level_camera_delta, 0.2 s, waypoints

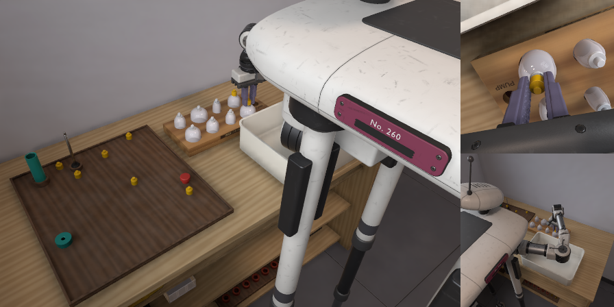R 68 677 1081, 0 100 1, -87 0 -50, 18. Base. Camera 1528, 1 64 77, 100 -1 0

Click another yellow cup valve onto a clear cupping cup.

R500512500500500500491 B500500500
